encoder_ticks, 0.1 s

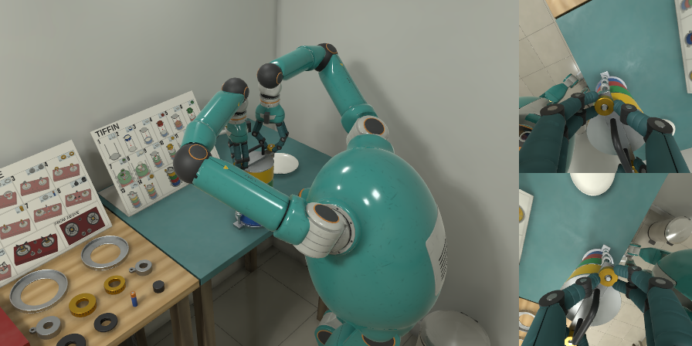R joints 128 72 -73 123 123 -96 -108, 342 -146 1105, -1 -2 -100, -99 -16 1, 16, tips 0 -15 144, 12 19 146, -12 17 146. L joints 128 41 -70 98 -65 97 43, 391 -16 1103, 0 0 -100, 71 -70 0, 18, tips 0 18 145, 12 -18 147, -12 -16 147. Torso joints 439. Base. Camera -191 1120 1945, 34 -75 -57, -91 -41 0
3508,2871,1220,3447,3452,961,821,16,0,-15,144,12,19,146,-12,17,146,3500,2517,1249,3166,1306,3153,2543,18,0,18,145,12,-18,147,-12,-16,147,439,0,0,2048

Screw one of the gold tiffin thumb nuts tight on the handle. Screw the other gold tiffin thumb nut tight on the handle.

3508,2871,1220,3447,3451,961,822,1,0,14,128,12,-5,135,-12,-7,135,3498,2517,1248,3168,1304,3150,2545,21,0,21,146,12,-21,147,-12,-18,147,439,0,0,2048
